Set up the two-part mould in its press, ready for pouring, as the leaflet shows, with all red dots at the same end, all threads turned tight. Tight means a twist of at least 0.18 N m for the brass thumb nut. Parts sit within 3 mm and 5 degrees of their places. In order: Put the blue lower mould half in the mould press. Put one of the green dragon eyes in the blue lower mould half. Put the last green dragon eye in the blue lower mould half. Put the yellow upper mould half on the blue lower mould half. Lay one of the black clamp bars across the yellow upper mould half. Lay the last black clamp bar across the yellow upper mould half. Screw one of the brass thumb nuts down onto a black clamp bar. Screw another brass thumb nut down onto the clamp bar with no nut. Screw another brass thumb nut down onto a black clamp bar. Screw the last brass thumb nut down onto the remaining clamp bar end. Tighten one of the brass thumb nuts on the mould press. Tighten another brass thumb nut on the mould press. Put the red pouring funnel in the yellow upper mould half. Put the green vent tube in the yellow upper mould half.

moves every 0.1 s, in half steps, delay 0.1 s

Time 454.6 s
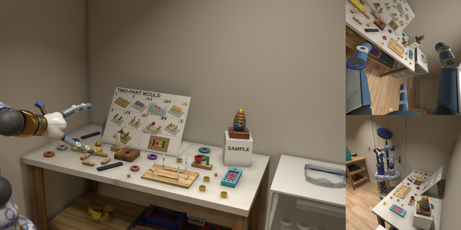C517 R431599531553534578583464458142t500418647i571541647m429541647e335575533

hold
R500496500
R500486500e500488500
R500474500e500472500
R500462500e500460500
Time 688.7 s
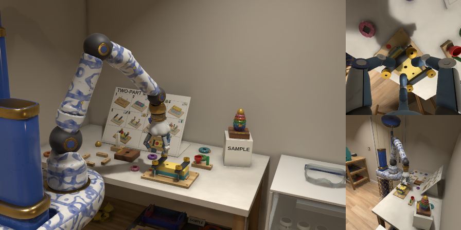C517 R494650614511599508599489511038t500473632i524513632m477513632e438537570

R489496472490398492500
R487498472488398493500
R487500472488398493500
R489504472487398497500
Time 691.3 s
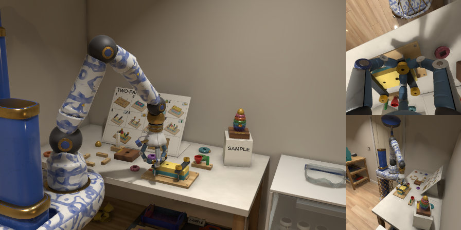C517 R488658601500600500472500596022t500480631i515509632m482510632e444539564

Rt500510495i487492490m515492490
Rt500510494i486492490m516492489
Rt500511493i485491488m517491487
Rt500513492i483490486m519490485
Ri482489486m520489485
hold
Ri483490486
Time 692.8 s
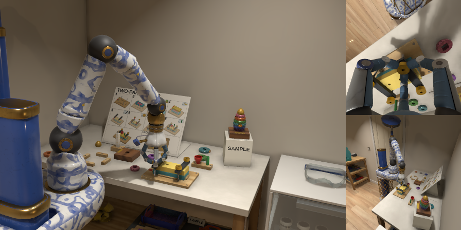C517 R489658601500600500506500600019t500482631i516507631m486511631e444539566

R500498498500560500500t500512493i482493488m515488488
R500498498500562500500
R500498498500562500500
R500498500500560500500t500511493i482495488m514487488
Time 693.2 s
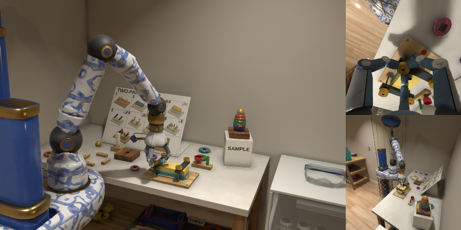C517 R489658601500600500548500588020t500482631i516507632m486512631e443539567

R500498500500560500500m513487488
R500498500500562500500
R500498498500562500500t500510493i482496488m513487489
R500498498500560500500
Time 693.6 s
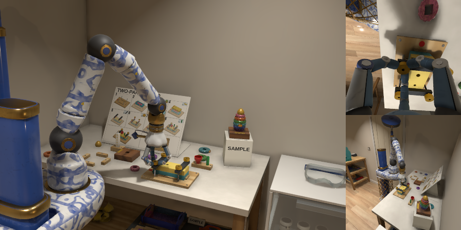C517 R489658601499600500578500563020t500482631i516507632m486512631e442538569

R500498500500560500500
R500498500500558500500m512486489
R500498498500546500500
R500498498500530500500i481497488m512485488
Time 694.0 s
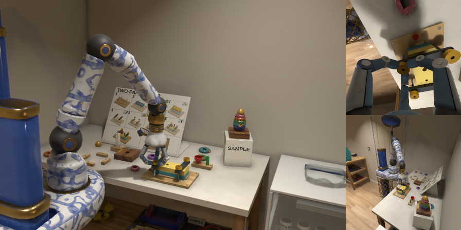C517 R489658601499600501596501528020t500482631i517506632m486512631e441538570

R500498500500524498500
R500498500500522500500
R500498498500520500500t500511493i480499488m512484488
R500498498500520500500
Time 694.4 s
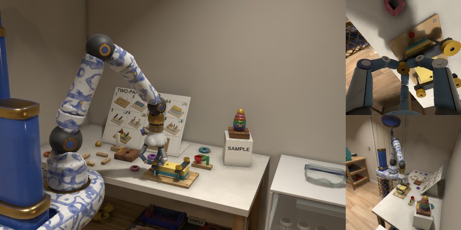C517 R489658601499600501599500513020t500482631i516506631m486512631e441538571

R500498498500522500500
R500498498500522500500
R499498496500522500500i480500489m511482488
R499498496500522500500
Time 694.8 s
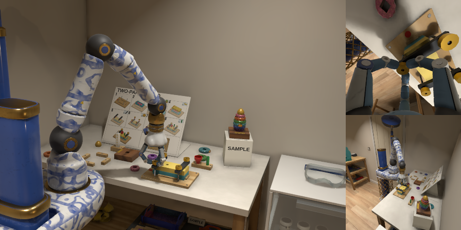C517 R489658601500600500600500498019t500481631i513510631m487513631e440538571

R497498497500522500500i484495489m509481488
R497498497500524500500i486494490
R497498497500536500500
R497498497500550500500
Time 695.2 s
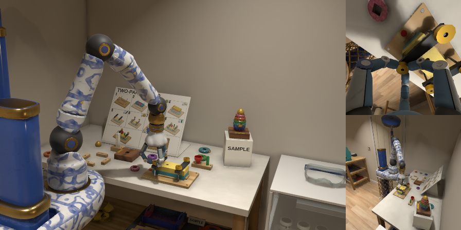C517 R489658601499600500598501479019t500481631i513511631m487512631e440538572

R495498497500544500500
R495498497500532500500
R496498499500524500500i485494490m508480488
R498498500500494500500
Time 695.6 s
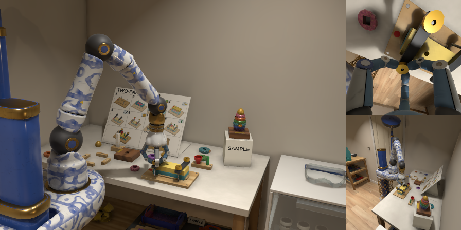C517 R489658601499600501589501455020t500481631i513510631m487513631e440538573

R498500500500486500500
R498500499
R498498499t501513492i487494491m508480488
hold
R500500500500500500500
hold
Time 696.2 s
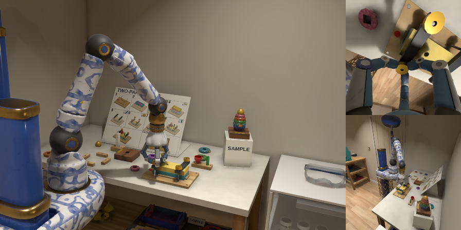C517 R489658601499600501592501462019t500480632i512510631m486511631e440539573

hold
hold
R498498499500504500500t500511493i490496494m508484491
R496498499t500504498i496498498m504495498
R496498499500504500500t500499500i499500500m500499500
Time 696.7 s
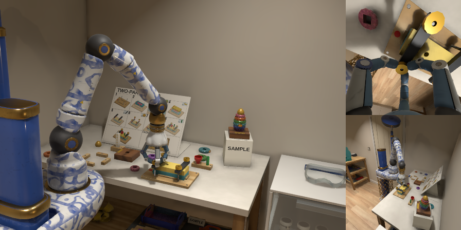C517 R489658601499600501592501461021t500479632i513510632m487513632e440539573

Rt500499500i500501500m499500500
Rt500498500i500501499m498499499
R498498499t500498500i501501499m497499499
R500486498500496498500t500495499i504503499m494501499
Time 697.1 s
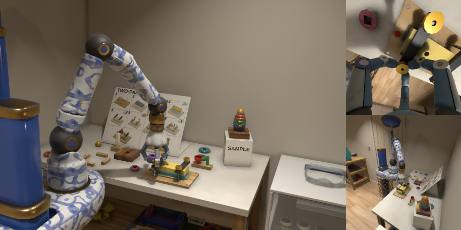C517 R489658601499600501592501460025t500477632i515511632m485513632e440538572

R502474500501488498500t500496500i508504500m492501500
R509466496504464491500i508503501
R520466491504438485500t500499501i505501501m496500501
R528476487503424479500
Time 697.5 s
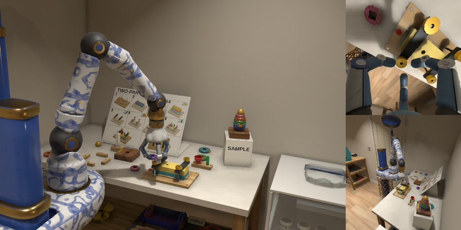C517 R491652600505600503599495484037t500473632i523514632m477514632e435536568

R533488484501418479500
R536496485496414483500
R536502485491412488500
R534506486487412491500
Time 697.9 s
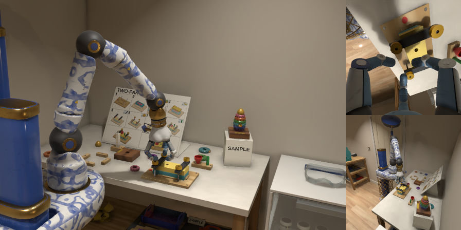C517 R498651597514599508588484544038t500473632i523514632m477514632e435536565

R534506486486412493500
R534508488485412497500
R536510487484414502500
R537512485483418508500
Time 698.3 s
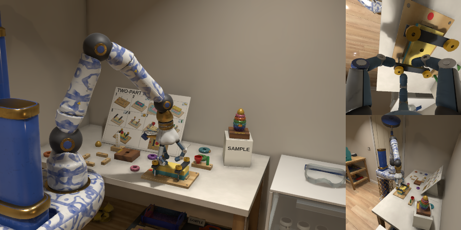C517 R507653594511599505537491593038t500473632i523514632m477514632e442538565

R536514485485424514500
R530518489489438515500
R521522493495452512500
R511520495498470507500
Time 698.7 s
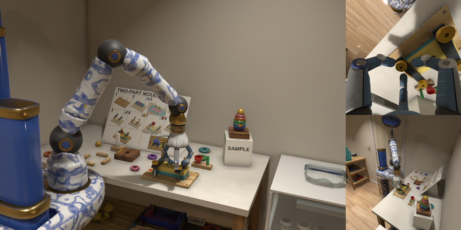C517 R512656592501600501499499600038t500473632i523514632m477514632e454543565

R503516497499486502500
R500510500
hold
hold
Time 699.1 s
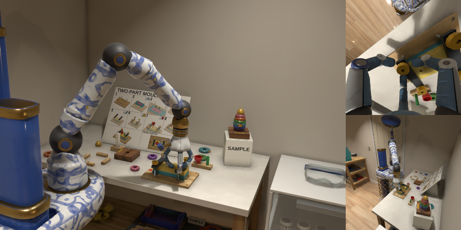C517 R512658592499600501492499600038t500473632i523514632m477514632e456545565

hold
Rt500507500i496497500m504497500
Ri491494500m509494500
Ri491495500m509495500
Rt500503500i496498500m501499500
R500500500t500498500m501499499
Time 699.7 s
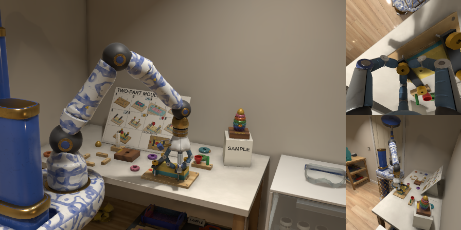C517 R512658592499600501493499600024t500479633i516509633m482510633e456545565

Rt500504497i492496495m509495494
Rt500509494i486492490m516491489
Rt500506496i490495493m511494493
Rt500506496i489495492m512493492
Rt500507495i487494491m514491490
Rt500509495i485493490m516490489
Ri486493491m515491490
Ri486493490m516490489
R501498498500512500500t500511493i483492487m518489486
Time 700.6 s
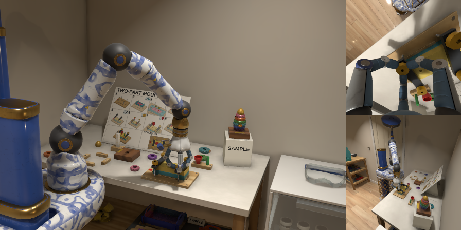C517 R512659592499600501493499600020t500481631i514507631m483510632e456545565

R502498500500534500500t500512492i482491485m520488484
R502496500500552498500i482491486m519488485
R502496500500560498500t500511493i481493486
R501496498500560500500t500509495i482495489m515487488
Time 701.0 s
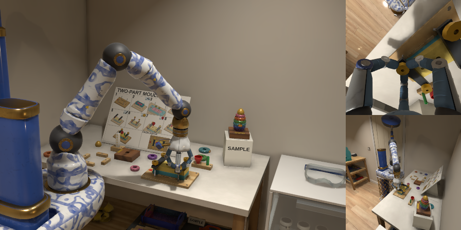C517 R512659592500600500525500597020t500481631i516505631m485512631e455544567

R501496498500560500500t500508495i483497490m513487489
R500498498500560500500t500509495i482496489m514486488
R500498498500560500500t500510494i481495487m515485487
R500498498500560500500
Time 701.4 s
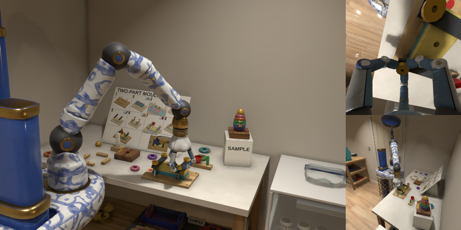C517 R513659592500600501559500581020t500481631i515506631m485511632e454544570

R499498496500560500500i482495488
R499498496500560500500m515486487
R499498496500560500500
R499498496500560500500
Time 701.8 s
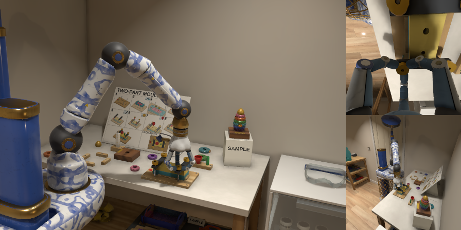C517 R513659592500600500590500544020t500481631i515507631m485511632e453545573

R497498497500560500500
R497498497500560500500
R497498497500560500500t500509494i482495488m513485487
R498498499500560500500
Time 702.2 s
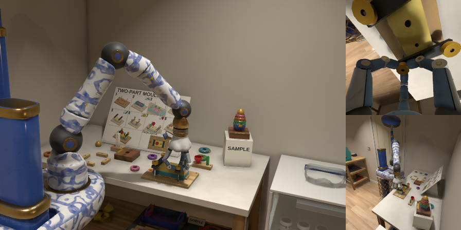C517 R513659592500600501600500508020t500481631i515507632m485511632e452545575

R498498499500560500500
R496498499500552500500e499500502
R496498499500536500500
R496498499500524500500
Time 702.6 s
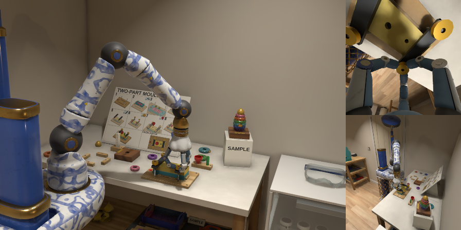C517 R513659592500600501595500470020t500481631i515507632m485510631e452545576

R496498499500522500500
R496498499500522502500
R496498499500520502500i480497487m513485488
R500500500500500500500
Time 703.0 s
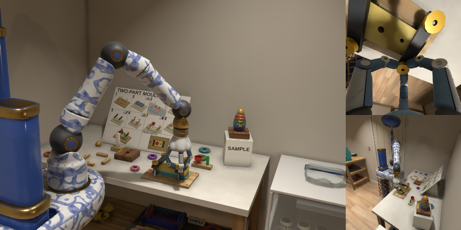C517 R513659592499600501589501455020t500481631i516506632m485511631e452545577

hold
R498498499
R498498499500500500500
hold
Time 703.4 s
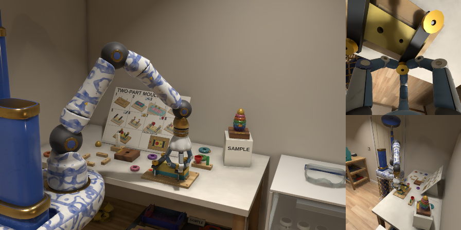C517 R513659592500600501591501458020t500480631i515507631m485510631e452545577

hold
R498500499500514500500t500511494m513484487
R498498499500532500500
R498498499500530500500
hold
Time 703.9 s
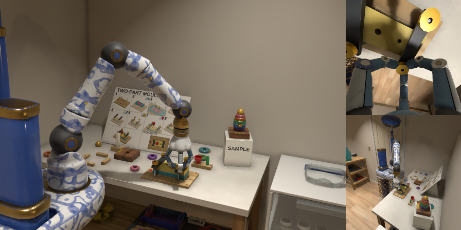C517 R513659592500600501585501447020t500480631i514506631m485510631e452545578

hold
R496500501500522500500
R498500500500538500500t500511493i485494489m512483487
R496498501500528500500
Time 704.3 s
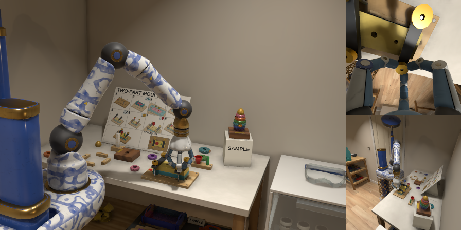C517 R514659592499600501577501437019t500480632i511510631m486511631e452546579

R496498501500512500500
Ri486493490m510481488
hold
R498500500500500500500
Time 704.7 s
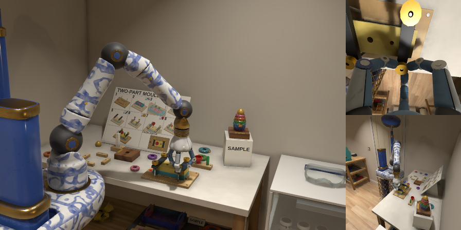C517 R514659592499600501572501431019t500479632i512509631m486511631e452546579

hold
R498498500
Rt500513492i487494491m510481488
R500500500500500500500
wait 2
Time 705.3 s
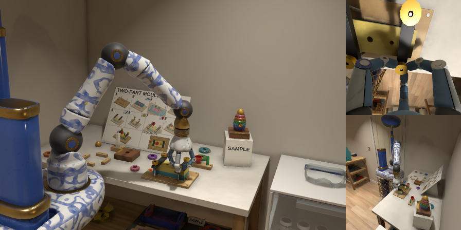C517 R514659592499600501573502431019t500479632i511508630m486510631e452546579

hold
R498498500t500512492i489494492m510483488
R496498501500504498500t500506497i494497497m506493496
R494498501500506498500t500499500i499500500m501500500
Ri500501500m499500500
Rt500498500i500501499m498499500
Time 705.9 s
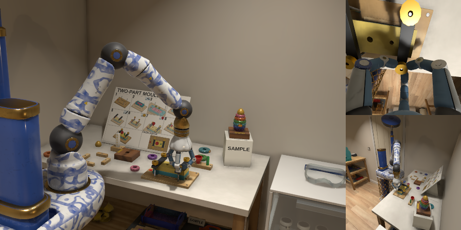C517 R513658592500600501571501430022t500478632i513509632m486512632e451545579

R496500501500502500500t500498500i500501499m497499499
R498498500t500497500i501501499m497499499
R499484502t500492501i511506500m490503500
R502468508501498494500t500492501i515507500m487505500
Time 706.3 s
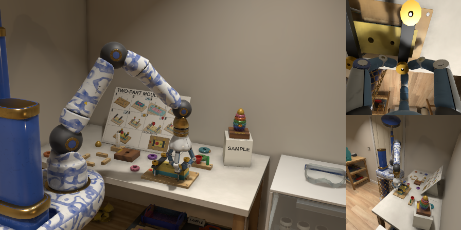C517 R513658592500600501571501429027t500475632i516511631m482512632e451545579

R510460524510492475500i513506501m490504501
R519464545518488455500t500498500i505502501m496502501
R523474560525484441500
R527486570526482436500
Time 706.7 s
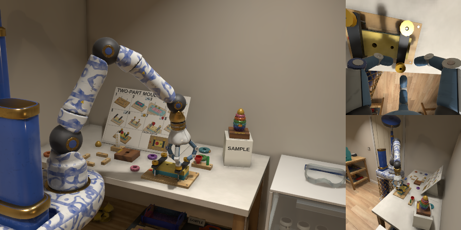C517 R517651599522597510574490433049t500468633i528517632m472517633e441539574

R538492579517476451500
R545494592506472472500m500499500
R551500599493472498500
R548506597483472516500
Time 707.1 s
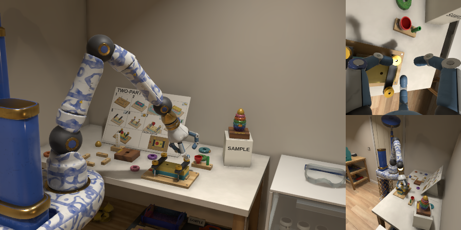C517 R525649616545586525580474445048t500468633i528516632m472516633e444542578

R545512584472476538500
R539514567465484552500
R529524553465488550500
R523534542473490540500
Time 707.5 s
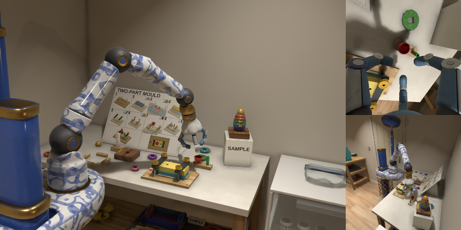C517 R534652632514598510592490462048t500468633i528516632m472516633e461560595

R514534523485492524500
R504528509
R498516500
R498506500500500500500
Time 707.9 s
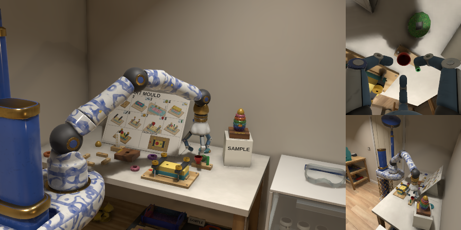C517 R535658636499600501594501467048t500468633i528516632m472516633e468571599

hold
hold
R502510500
R504522499
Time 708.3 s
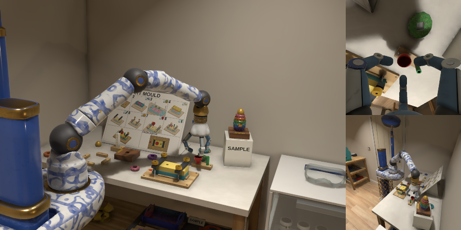C517 R535659636499600501594501467048t500468633i528516632m472516633e469572599

R502532500
R500534500
R500526500
R502516500
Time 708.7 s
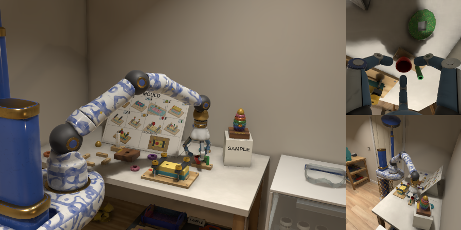C517 R536665636499600500594501467048t500468633i528516632m472516633e470574600

R500508500
hold
hold
hold
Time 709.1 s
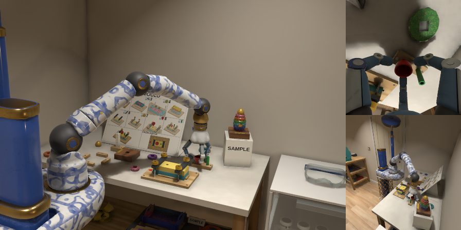C517 R536667636499600501594501467048t500468633i528516632m472516633e470575600

Rt500504500i496497500m505498500
hold
Ri496497500m505498500
Rt500502500i496498500m504497500
Rt500506500i496498500m504497500
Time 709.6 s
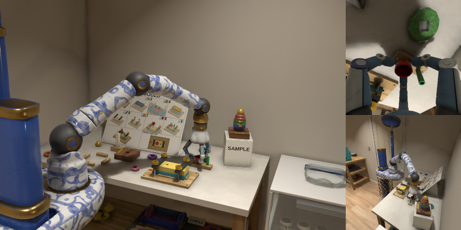C517 R536667636499600501594501467036t500473633i523513632m478513633e470575600

Ri496498500m504497500
Ri496498500m505498500
Rt500499499i499499499m502499499
Rt500501498i496497497m504497497
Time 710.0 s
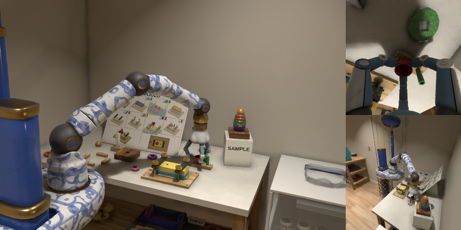C517 R536667636499600501594501467032t500475633i521512633m480512633e470575600

Rt500503497i494497496m505497496
Ri495497497
hold
hold
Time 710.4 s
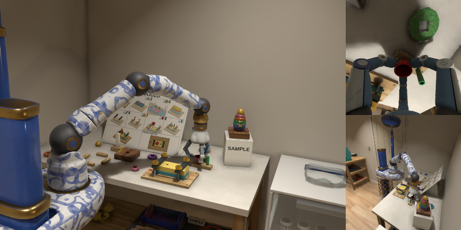C517 R536667636499600501594501467030t500476632i520511632m481511632e470575600

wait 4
R500490500
R500478500501500498500
R495460497506498492500
R490448492511496485500
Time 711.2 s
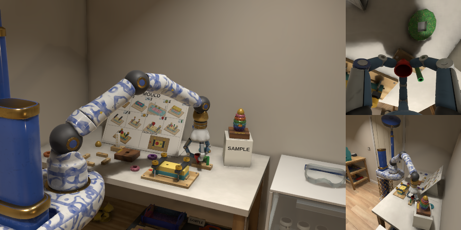C517 R535661636503600504595498468030t500476632i520511632m481511632e468571599

R477446483521492466500
R464452472529490452500
R441458453527486450500
R425468438519484460500
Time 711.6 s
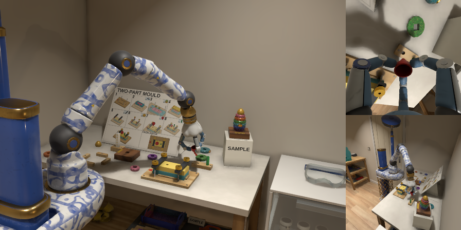C517 R527652629533592523593473473030t500476632i520511632m481511632e451549587

R415480430504482481500
R412488427488480501500
R423496436472482527500
R438502447462484548500
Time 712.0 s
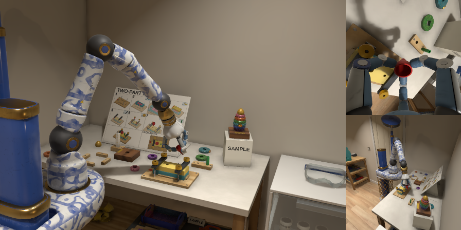C517 R511649617530593520595473487030t500475632i520511632m481511632e439539575

R452506456463488552500
R460510462472492544500
R471516474482496527500
R487520487
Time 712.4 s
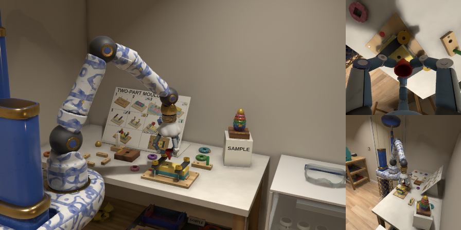C517 R502651609501600503600499497030t500475632i520511632m481511632e443541578

R495516495497500505500
hold
hold
hold
hold
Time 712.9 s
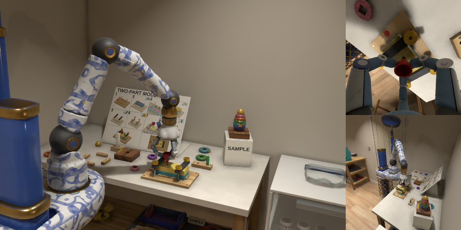C517 R501653608499600501600501497030t500475632i520511632m481511632e444542579

R500502500
R500506500
R500510500
R500512500
R500512500
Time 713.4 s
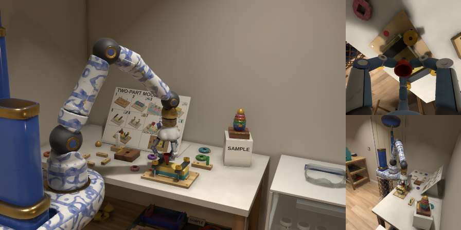C517 R501655608499600501600501497030t500475632i520511632m481511632e445542579

R500512500
R500512500
R500510500
R500508500t500502500m504497498
